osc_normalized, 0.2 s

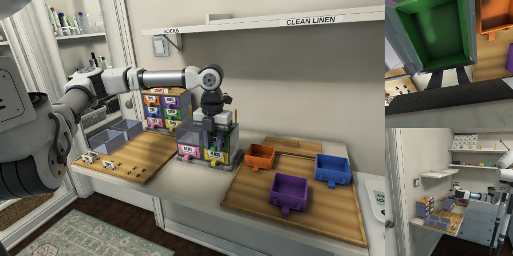R 673 -162 95, 0 0 -100, 0 -100 0, 30. Base. Camera 89 -408 456, 80 43 -42, 45 -89 -8

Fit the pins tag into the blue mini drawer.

[-0.052, 0.022, 0.063, 0.000, 0.000, 0.000, -0.20, 0.000, 0.000, 0.000]
